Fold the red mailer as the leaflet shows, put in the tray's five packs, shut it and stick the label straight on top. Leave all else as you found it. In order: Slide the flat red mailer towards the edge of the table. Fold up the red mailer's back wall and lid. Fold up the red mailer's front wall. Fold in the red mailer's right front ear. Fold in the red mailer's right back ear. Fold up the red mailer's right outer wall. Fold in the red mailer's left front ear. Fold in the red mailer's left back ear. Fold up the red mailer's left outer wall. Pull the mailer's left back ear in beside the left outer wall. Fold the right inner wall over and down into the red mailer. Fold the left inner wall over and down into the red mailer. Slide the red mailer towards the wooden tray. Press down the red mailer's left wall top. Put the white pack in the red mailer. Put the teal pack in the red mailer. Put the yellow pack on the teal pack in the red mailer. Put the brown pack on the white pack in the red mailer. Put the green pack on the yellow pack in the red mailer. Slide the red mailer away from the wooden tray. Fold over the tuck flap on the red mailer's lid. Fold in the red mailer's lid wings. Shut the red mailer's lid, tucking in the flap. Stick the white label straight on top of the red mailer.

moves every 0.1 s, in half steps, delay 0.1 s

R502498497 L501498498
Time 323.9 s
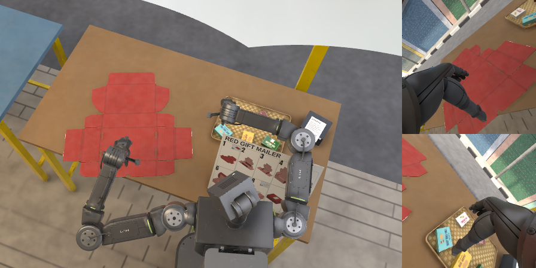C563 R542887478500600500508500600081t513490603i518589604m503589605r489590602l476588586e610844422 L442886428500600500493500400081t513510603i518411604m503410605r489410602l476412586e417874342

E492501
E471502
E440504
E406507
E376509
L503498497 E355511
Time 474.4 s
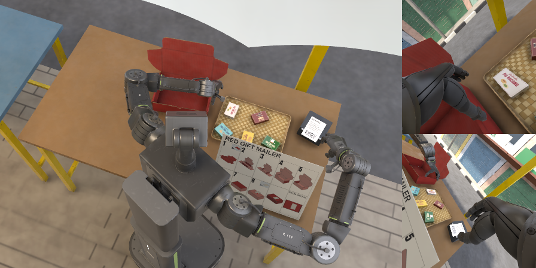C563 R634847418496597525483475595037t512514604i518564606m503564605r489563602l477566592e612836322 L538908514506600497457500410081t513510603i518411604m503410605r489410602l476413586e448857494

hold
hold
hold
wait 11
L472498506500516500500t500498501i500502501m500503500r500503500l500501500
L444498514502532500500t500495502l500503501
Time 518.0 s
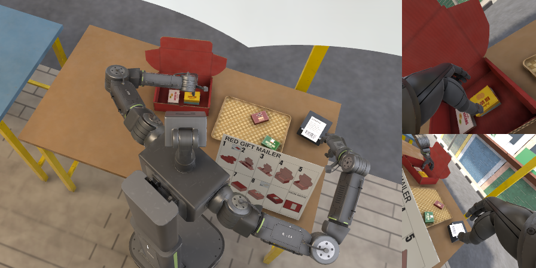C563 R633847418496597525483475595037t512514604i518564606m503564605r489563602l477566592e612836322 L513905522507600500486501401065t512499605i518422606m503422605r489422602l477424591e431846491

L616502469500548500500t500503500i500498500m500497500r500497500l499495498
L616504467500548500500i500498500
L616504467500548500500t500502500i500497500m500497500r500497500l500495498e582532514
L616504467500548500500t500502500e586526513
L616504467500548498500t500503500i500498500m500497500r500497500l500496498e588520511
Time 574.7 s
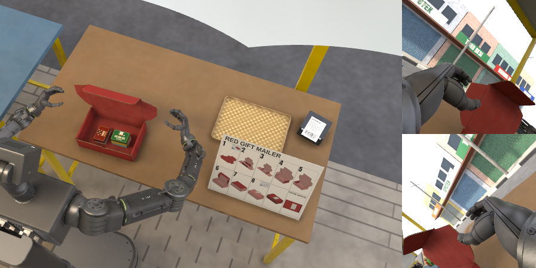C563 R483888473410484541543491590042t512512604i518566605m503567605r490567602l477568592e490862375 L365884495600496500502538408042t512488605i518434605m503433605r489433602l477431592e285884411

L482516550460514486500e506472553
L485514545463514489500e510472549
L490510528474508491500e507482534
hold
hold
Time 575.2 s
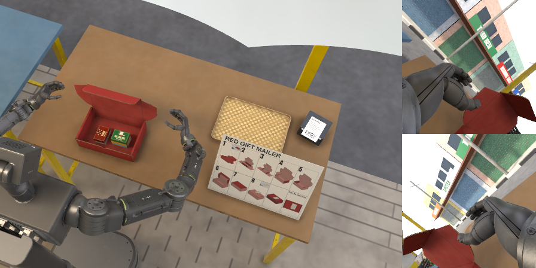C563 R483888473410484541543491590042t512512604i518566605m503567605r490567602l477568592e490862375 L362887505599485493494511401042t512488605i518434605m503433605r489433602l477431592e287879421

L499498498
hold
R491498499500502500500t500503500i500498500m500497500r500497500l500498500 L506498500t500499500r500502500l500502500
R472492503498510501500t501505500i500497500m500499500 L530494501499500503500t501494499i500503500m500502499
R449488506496516499500t500501500i500499500r500498500 L555488501t500496500m500504500r500503500
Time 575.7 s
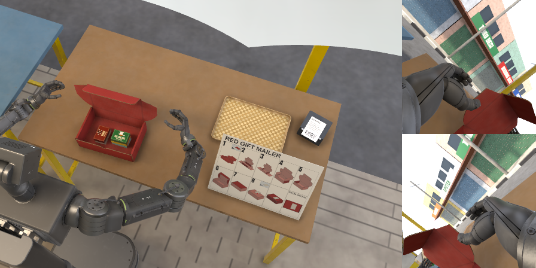C563 R483888473410484542543491590041t512513604i518566605m503566605r490566602l477568592e490862374 L362888506599484493494509401042t512488605i518434605m503433605r489434602l477432592e286879421

R437484512496516499500t500500501i500499500m500499500r500497500l500497500 L571484500497498505500t500496500i500504500m500505500r500503500l500504500
R434484517496510499500t500505500i500496500m500498500r500495500l500494500 L577486498t500497500i500502500m500501500r500505500l500506500
R436486525t500503500m500497500r500497500l500499500 L577486497t500501500i500500501m500501500r500502500l500501500
R443490526t500505500i500496500m500495500r500497500l500497500 L568490497t500499500i500501500m500501500r500503500l500502500
R462494519t500502500m500495500 L545490496t500494499i500503499m500502500l500502500
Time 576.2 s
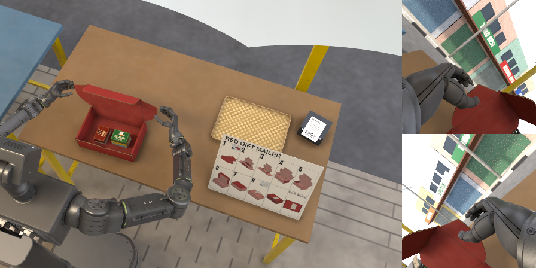C563 R471886477414486550551494586032t513518604i518561606m503563605r490560602l477562592e492863369 L376886506599486494495507400033t513483604i518438605m503437605r489439602l477437592e292881424

R482494508t500506499i500496499m500499500 Lt500498500i500504500m500503500l500502500
Rt499500500i500499500m500499500l500500499 L505496496t500497500i500502500m500501500
Rt500502500i500498500r499496500l500496500 Lt500502500i500499500r500501500l500501500
R499498498t500498500i500501500r499497500l500497500 Lt500497500i500504500m500505500r500505500l500504500
Rt500504500i500495500m500495500r500495500l500495500 Lm500505500l500505500
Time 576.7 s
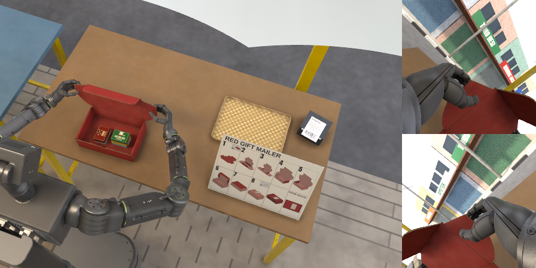C563 R467885479414486550551494586025t512521604i518558605m503559605r490558602l477560592e491864371 L382884506599487494495507400027t513480604i518441605m503440605r489441602l477439592e295882426

Rr500495500l500494500 Lm500505500r500505500l500505500
Ri500495500m500495500r500495500l500494500 Lt500497500i500505500m500505500r500505500l500506500
Rt500504500i500495500m500495500r500494500l501494500 Lt500497500i500505500m500505500r500505500l500506500
Rt500504500i500495500m500495500r500494500l501494500 Lt500497500i500505500m500505500r500505500l500506500
Rt500504500i500495500m500495500r500494500l500494500 Lt500497500i500505500m500505500r500505500l500506500
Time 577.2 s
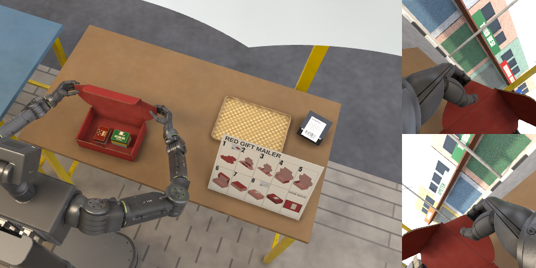C563 R467885480414486550551494586014t513525604i518552605m503553605r489550602l477551592e491864371 L382885506599487494495507400015t513476604i518448605m504448605r489449602l477448592e295882426

Rt500504500i500494500m500495500r500494500l500495500 Lt500497500i500505500m500505500r500505500l500506500
Rt500504500i500494500m500495500 Lt500496500i500506500m500505500r500505500l500505500
Rt500504500i500494499m500495500 Lt500496500i500506500m500505500r500504500
Rt500504500m500495500 Lt500496501i500505500m500505500
Rt500505498i499496498m500499499r500496500l500496500 Lt500496500i500502499m500503500
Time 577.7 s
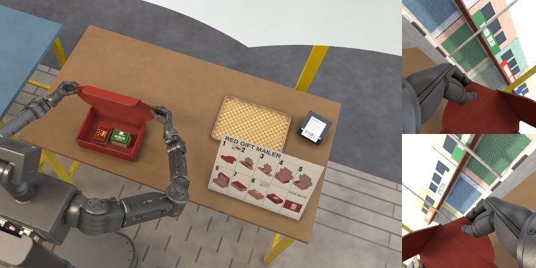C563 R467885480414486550551494586002t513531605i518545606m503545605r489543603l477544592e491864371 L382885506599487494495507400003t513471604i518455606m504455605r489457602l477456592e295882426

Rt501511495i499493497m500499498 Lt500498500i500504499m500501500r500502500l500502499
Rt502517493i499490496m501498498r501496498 Lt501492497i499507498m500502499r500504500l500504499
Rt502517493i499490496r501496498l501498499 Lt501485494i499511496m500504497
R499500498500502500500 Lt502482492i499512495m500505497r501504499l500502500
Rm500498499 Lm500504498
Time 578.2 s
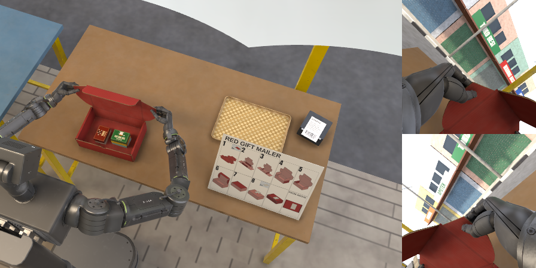C563 R467885480414486550551494586000t513532604i519544605m504543604r489541603l476541592e491864371 L382885506599487494495507400000t513469605i518457606m503458605r489460603l477459591e295882426

Rr501496498 Lt501481492m501504498
R499498496500500500500e491518497 Lt501482493
Re484530490 Li496511495
Re479540488
Re477540488
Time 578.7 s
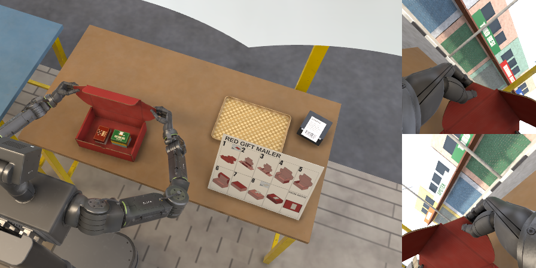C563 R466885480415486550551493586000t513532604i518544605m504543604r489540603l477541592e490866370 L382885506599487494495507400000t514469604i519458606m504459605r490461603l477460592e295881426

Re475540489
R498498494495510497500 L498498492497492505500
R494498489488520495500 L498498488493482511500
R493496483486528494500 L498496482492474513500
R489496480486528494500 L499496477492472513500
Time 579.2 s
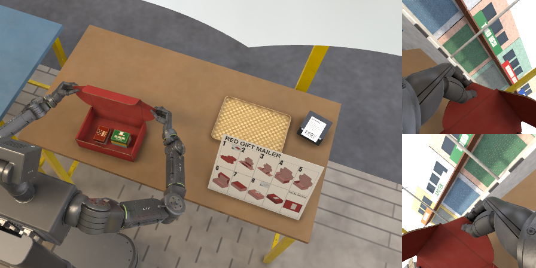C563 R466885480417489554555495583000t513532604i518544605m504543604r489541603l476541592e486874365 L382885506599489498499506400000t513469604i516458605m504459605r489460603l477460592e294882424

R488496481487528494500t501516494r502495497 L499496477494472513500t501482493i501510496r501504498
R486496481487526494500 L501496477494472513500
R484496482487526494500 L503496478493472511500
R482496483487528494500 L505496477493472511500
R480496483488528495500 L507496477493472511500
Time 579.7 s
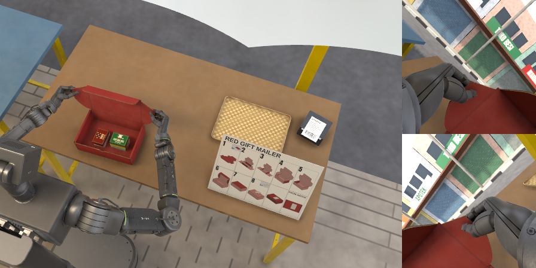C563 R465885476430499571571500570000t513533604i518544606m504543604r490541603l476541592e482882355 L381884502598499519519501402000t514468604i518457606m504458605r490460603l476459592e294888415

R479496486486530496500 L509496476491470511500e535534464
R477496488486528496500e429554493 L510496478491470511500t500483493i499512495m500504498l502501499e542534468
R478498490487528498500t500514494m500497498r500495497l503498499e426548498 L512498477490470509500
R476500491487528498500e423544503 L514498479490472509500
R474500491487530500500e417542510 L514500479490472509500
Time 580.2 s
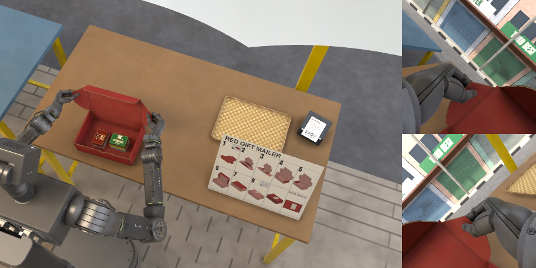C563 R462884473446509584584503554000t514533604i518544606m504544604r489542603l476542592e468893350 L382884498591509540540498408000t514468604i521457606m504458605r490460603l478459591e301895406

R467504488483532499500 L521500472487468511500t498483493i496511496r501505497l499500500
R458506486479536500500e400538517 L526504464484464509500
R449510485482538502500t498514495m500497499r502493497l501498499e400532517 L533508458483462507500e590528461
R445516486487538504500e406524515 L537514457487464506500l501501500e589522457
R444520490493534504500e418518512 L538518461492466502500e586518454
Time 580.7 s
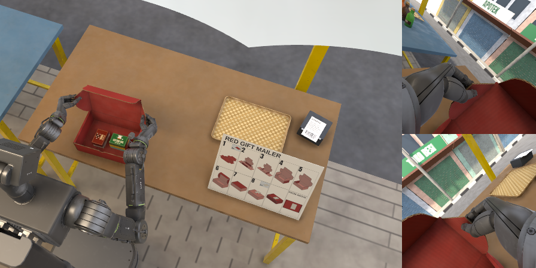C563 R457884470468519593595507531000t515533604i518543605m504544604r488543603l478542592e449901352 L385884492578519559561493421000t515468604i521458606m504458605r489459603l477459591e316902399

R448520494497530505500t497516493i499493497l500499500e430512510 L537520465496470499500e585514450
R454520494501528504500e443508506 L536520468501472496500e576508448
R458520493507526502500e444506501 L533522466504474494500e564504450
R463526482508516499500r502491496l499500500 L524526463507484496500i495511495m500507497r502508496l499500500
R469532470508504498500 L511534456506496500500t501481493i495512495r501505497
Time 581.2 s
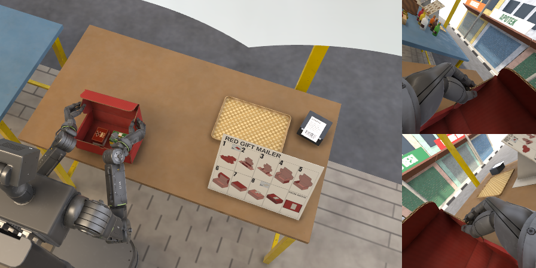C563 R448887467491520598599509507000t513531604i518543605m504544604r488543604l478541592e435904353 L389886485562519576578492438000t514469604i522457606m504456606r489457604l478460591e332904388

R477538461504492492500 L502538453506510504500
R480540456503484489500r503489495 L495542451507518508500
R483544455503478484500 L489546453512522511500t502483493m500510495r501504498
R489548457505474482500 L487550458515526514500
R491546465505472477500e544488435 L487548464516526516500
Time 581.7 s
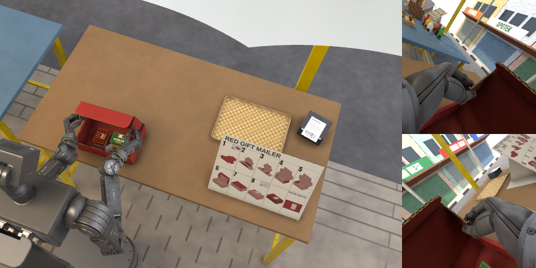C563 R445893457492516598600501508001t511531604i519545606m504545605r487542604l477541592e433905341 L388893475562516576578499437001t513468604i520454607m503454607r489457603l477460591e326905378

R493542471505474477500t502516494i498489496e542486449 L489542472516526518500
R494530481503480482500e531490467 L494530481511520513500t502484494m502510495r500502499
L501520489505514509500
R494510500
Lr500501500
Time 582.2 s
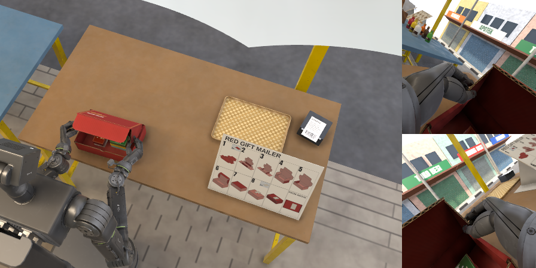C563 R444900451481514597597486521002t511532604i518547606m503545605r487540603l477541592e439902330 L384900470570515570568514428002t513468604i521453607m503454607r489459602l477460591e313903375

hold
Rt503513496i499489496r504493496
Rt501506498i500495498m500498499r502497499
Rt499500500i500501500m500501500r499500500
Rt499499500r499501500l500501500
Rt500499500i499501500m500502500r499502500l500503500
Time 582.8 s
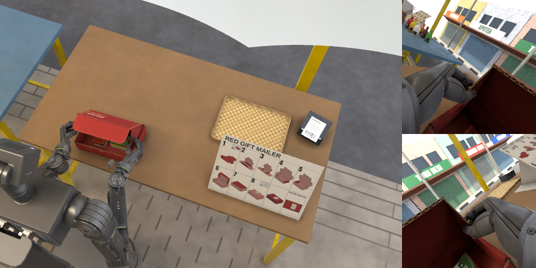C563 R444901451480515597597486522005t511530604i518549607m503546605r487541603l477541592e439902330 L384900470570515569568515428002t513468604i520453607m503454607r489459603l477460591e312903375

Rt500498500i500501500m500503500r500503500l500503500
Rt500496500i500504499m500506500r499506501l500505500 Lr500500501
Rt501494500i500509499m500507500r501508499l499511500
Rt501496500i500507498r501510499l500511500
Rt501499500r501506499 Li496517493r500502499
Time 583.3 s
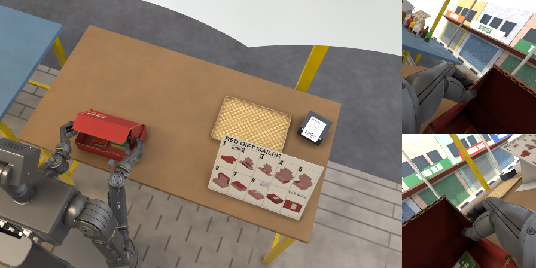C563 R444901451479515597596486523018t511525604i518556606m503553605r487549603l477550592e439902330 L384900470571515569568514428002t513468604i520453607m503455607r489458604l477460591e313903375

R499500498t501500500i500499499r502505499l500505500
R502496479499502503500i500497500
R505492450499504504500
R508488428499506504500 Li495516494r500500501
R510488421499506504500e500476427
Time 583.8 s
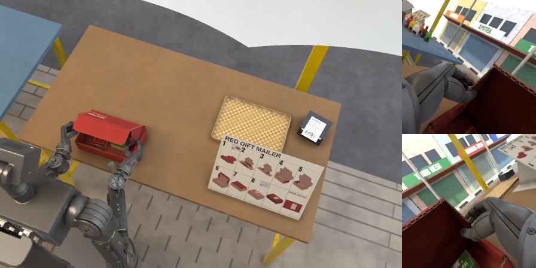C563 R444900447480515597597488522019t512524604i518555605m503555605r489555602l477557592e439902327 L385900470571515569568514428001t514468604i521454607m503456606r489459603l477460591e313903375

R536486430e521472434 Lt500484494i497518493r500501500
R568484445t500498500i500502500m500502500r500502500l500502500e541468443 Li501518493
R572480469496492495500e570466463
R548476491489480487500t500497500m500502500r500502500l500502500 Lt498483494i498513495m500506497r501505497
R521474508483470478500i500502500m500502500r500502500l500502500
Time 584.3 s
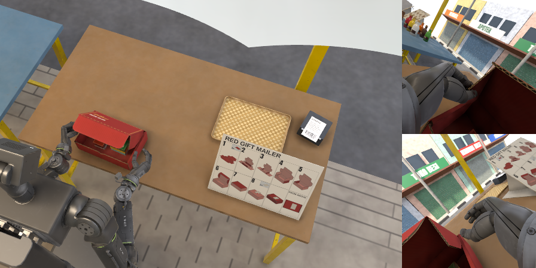C563 R454897435480517596597488522022t512522604i518557605m503557605r489557602l477559592e445896314 L385900469571516568567514427000t515469604i518457606m504458605r489460603l477460591e313903375

R509472514479466475500t501498500m500502500r500502500l500502500 Lt497482493i499514494r501503498
R507472515479466475500t501497500i500503500m500503500r500503500l500503500
R507472515479464475500 L500502500i501515493r501501500
R505472515479464475500t500496500i500504500m500504500r500504500l500504500
R504472518479464475500t500498500i500502500m500502500r500502500l500502500
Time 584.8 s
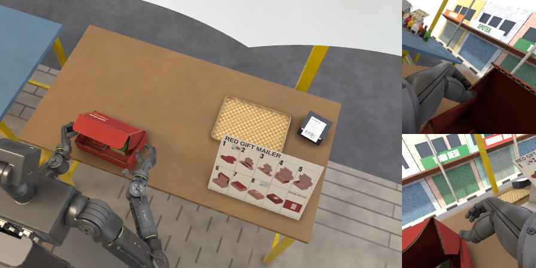C563 R456892437461535585585477548029t513519604i518560605m503560605r489561602l477562592e472884317 L385900469571516568567514427000t514469604i516457606m503458605r489461603l477460591e312903376

R504470518479464475500t500496500i500504500m500504500r500504500l500504500 Lt497482493i499513495m501504498
R503470516478464476500t500498500i500502500m500502500r500502500l500502500
R505470515478464476500t500496500i500504500m500504500r500504500l500504500
R505472515478464476500t500498500i500502500m500502500r500502500l500502500 Li501515493
R505472517479464475500t500495500i500504500m500504500r500504500l500504500
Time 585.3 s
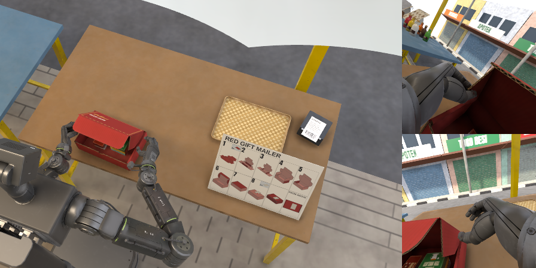C563 R457887440449556566564473572038t513514604i518565605m503565605r489566602l477567592e494862327 L385900469571516568567514427000t513469604i514457606m503458605r489461603l477460591e312903375

R505470517479464475500t500498500i500501500m500501500r500501500l500501500 Lt496483493i500514494
R505470517479464475500t500495500i500504500m500504500r500504500l500504500 Li498511496r500501499
R503470516479464475500 Li496509497
R488472516479464475500
R471476515479464475500 Lt495482493i497511496
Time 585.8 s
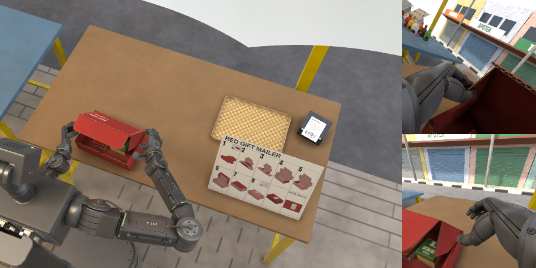C563 R458882444447574542538477589048t512509604i518570605m503570605r489570602l477573592e502845336 L386901470571516568567514427000t514469604i519457606m504458605r489461602l477460591e313903375

R456480518479464475500
R447482519479462475500
R447482517479462475500
R447482517478462476500
R447482517479464475500
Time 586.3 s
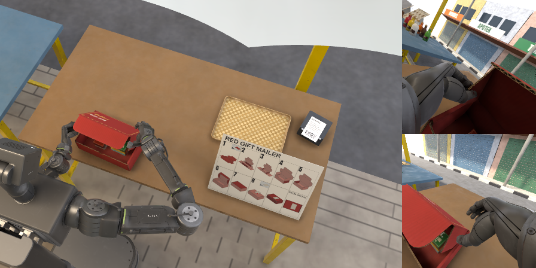C563 R449879447454588516509487599050t512508604i518570605m503570605r489571602l477573592e503844349 L386901470571516568567514427000t513469604i518457606m504458605r489461602l477460591e313903376

R447484519479464475500 Li498512495r500500501
R447484517479464475500
R445484518479464475500i500501500m500501500r500501500l500501500
R428490523480466477500t500494500i500507500m500507500r500507500l500505499 Lt496482492i501514494m500504498r500501499
R405500532483468478500t500499500i500501500m500501500r500501500l500501500
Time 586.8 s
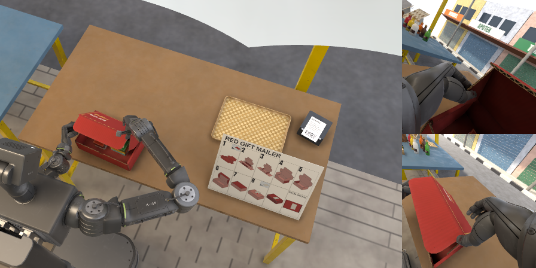C563 R439876450470595491481504598051t512508604i518571605m503571605r489571602l477574592e499844368 L386900469571516568567514427000t512469604i515457606m503458605r489460604l477460591e313903375

R382506538483470478500t500495500i500505500m500505500r500505500l500504499e433488633
R372512541483472480500t500491500i500508500m500508500r500508500l500507497e423462634
R393518539486480483500t500486500i499511501m500514500r500513500l500510496e432452608
R425526534491488490500t500494500i499505500m500500499r500502500l500499500e446466574 Lt496482493m501503499
R458530526m500501500r500501500l499501499
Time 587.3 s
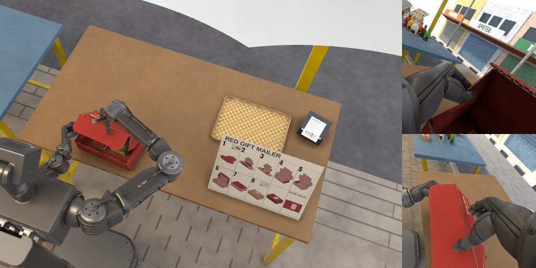C563 R416878458488596474463520591077t512494604i518584606m503584605r489584602l477583588e486840394 L386900470572516568567514427000t512469604i515457605m503458605r489461603l477460591e313903375

R476530518t500498500i500504499m500504500r500504500l499504498
R488522508l500504498
R492512502l500502499
Rt500499500l500501499
Rl500502499
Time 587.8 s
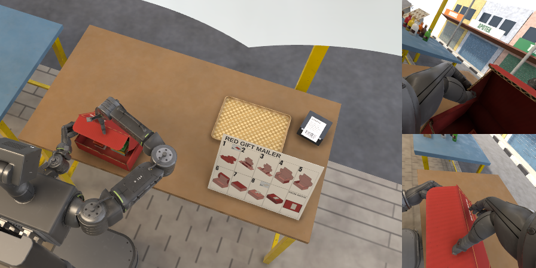C563 R412883461489595472462522590081t512491604i517588605m503587605r489588602l477585587e481839400 L385901469572516568567514427000t512469604i515457606m504458606r489461603l477460591e313903375

Rt501501500
Lt498484494
Lt499493498i501505498m500501499r501500500
Lt500501500i500499500m500499500r500499500
Rt501502501 Lt500501500l500499500
Lt500501500i499499500m500498500r499498500l500497500
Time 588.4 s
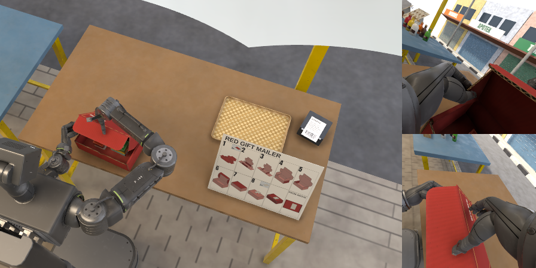C563 R412883461489595472462521590081t512490603i517588605m503587605r489588602l477587586e481840400 L385901469572516568567514427001t512470605i515456606m504457605r489460603l477460591e312903375

Lt499502500i499498500m500497500r500497500
Rt501503501 Lt499504499i499495499m500495500r500495500l500495500
Lt500508499i500487500m500489500r500490500l499489501
Lt501505500i501491500m500491500r500486500l499491500
Lt501501500i503495500r501491500l499491500
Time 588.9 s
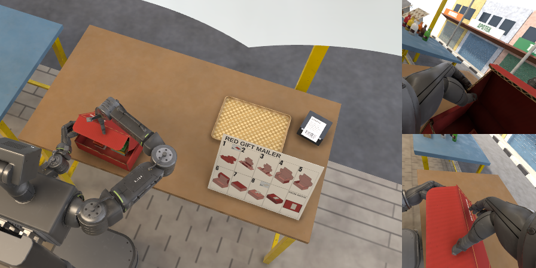C563 R412883461489595472462522590081t512491604i517588605m503587605r489588602l477587586e481840400 L385901470572516568566514426012t511475604i514450605m504451605r489454603l477453592e312903375

L499498496l500494500
Rt501503501 L486496483499504498500
L471492467497510497500i501500500e448484487
L458488453497514497500
L450486449497516497500
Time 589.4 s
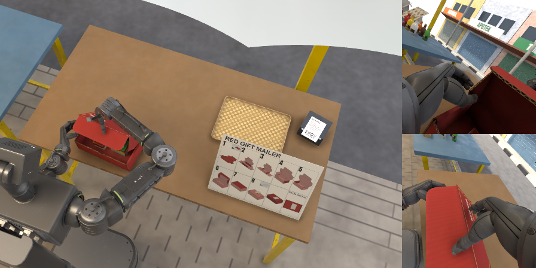C563 R412883461488595472462521590081t513491604i517588605m503587605r489588602l477587586e481840400 L384900467573516566565513425019t512477604i517445605m504445605r489445603l477443592e309902374

L433486473499512496500r500500499
L416484506499508498500t500499500i500501500m500502500r500501499l500502500
L430484537504512507500t500497500m500501500e438472516
R500500500 L462486552507522517500t500500501m500501500e453480542
L493488557512532524500t501500500r500502500l500502500e457480575
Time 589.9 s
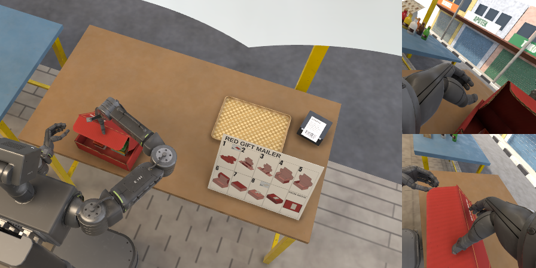C563 R412883461488595473462521590081t513492604i517588605m503587605r489588602l477587586e481840400 L370897464579516559558512419017t512475604i517446605m504446605r490446602l477445592e291894372

L506488559513536527500t501494498i500504499m500503499r500504500l500503500e451472597
L511490560515536527500t500496500i500503500m500503500r500503500e449460611
L511490560513536527500t500497500i500501500m500501500r500503500l500503500e454452611
L510490558513536527500t499503501r500501500e460446611
Rt500502500 L508488558513536527500t500497500i500504500m500504500r500503500l500502500
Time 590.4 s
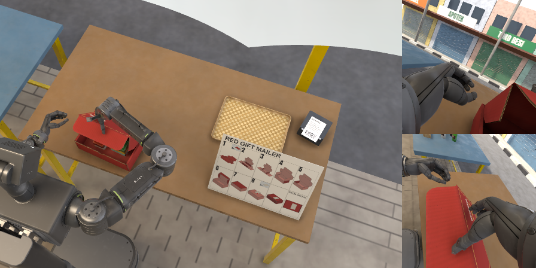C563 R412883461489595473462521590081t513491604i517588605m503587605r489588602l477587586e481839400 L370896476588527540532528410010t513472604i517449605m504449605r490449602l477448592e282888391

L508488558514536529500i500504500
L510488558514536529500t500496500i500504500l500502500
Rt499502500 L515492554514536529500t500496499r500501500
L520496550513536527500t499500500i500500501
L528502541513536527500t500498500i500501500m500501500
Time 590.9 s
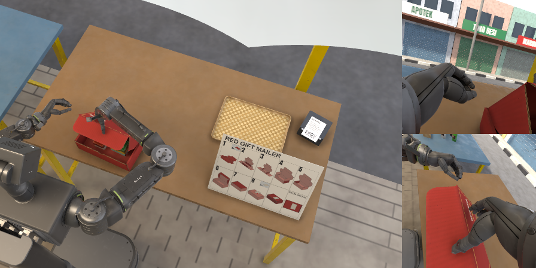C563 R412883461489595473462521590081t513491603i517588605m503587605r489588602l477587586e481840400 L373894488589542519500541409003t513468604i517453605m504453605r490452602l477451592e277876412

L534504535514538529500t501492497i500505498m500503499
L539508530514536529500t500500501i500501500m499500500
L541508529514536529500m500499500
Rt499503500 L543510528514536529500
Rt499504500 L543510528514538529500t500501500e553470567
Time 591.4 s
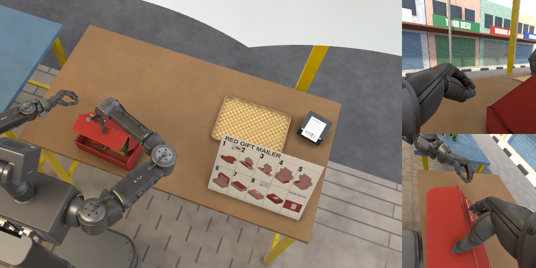C563 R412883461489595472462522590081t513492603i517588605m503587605r489588602l477587586e481839400 L380896496581558501468546418000t513467604i518454605m503454605r490453602l477451592e282867429

L543510528514538529500e559478561
L545508528512536530500e566482556
Rt499502501 L545508528514536529500e574484554
L545508528514536529500
Rt500503501 L546510525514536529500
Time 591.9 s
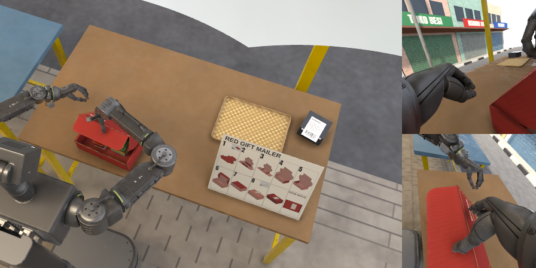C563 R412883461489595472462522590081t513493603i517588605m503587605r489588602l477587586e481840400 L389899502565574486437543435002t513468604i518454606m504453605r490453602l477451592e295862442

Rt500502500 L547510521514536529500
L552514506514536529500
L560520489515536527500
L564524477515536527500
L566526470515536527500
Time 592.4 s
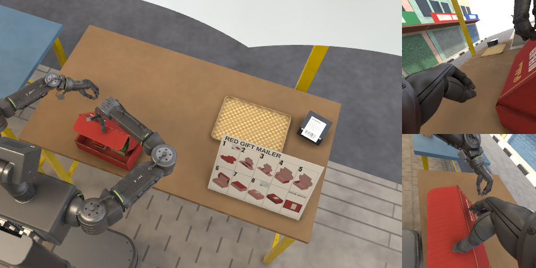C563 R412883461489595472462522590081t513494603i517588605m503587605r489588602l477587586e481839400 L399902505544588479415533460002t513468604i518454606m504453605r490453602l477451592e313858451

L567526468514536529500
L567526468514536529500
L567526468514536529500
L567528468515536527500
L569528467515536527500
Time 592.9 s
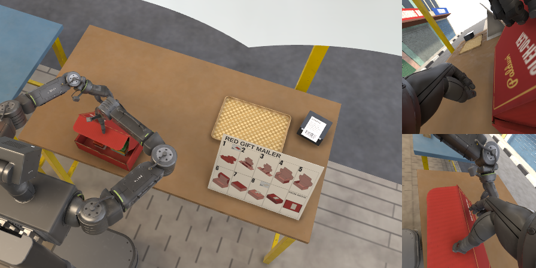C563 R412883461489595472462521590081t513494603i517588605m503587605r489588602l477587586e481839400 L412909499519596480402517488002t513468604i518454606m504453605r490453602l477451592e333855454

L567528468515534527500
L553532462511526522500
L536536455
L515534455
Rt498501500 L501522464
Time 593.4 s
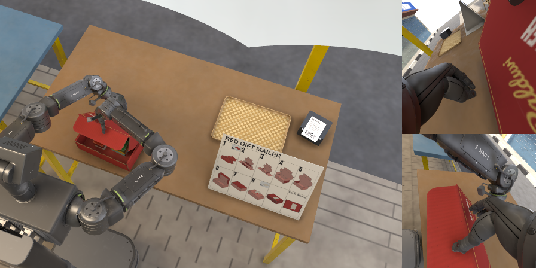C563 R412883461488595472462521590081t514494603i517588605m503587605r489588602l477587586e481839400 L425916493499599486401500511002t513468604i518454606m504453605r490453602l477451592e356853449

L495510478
hold
hold
L498498494
hold
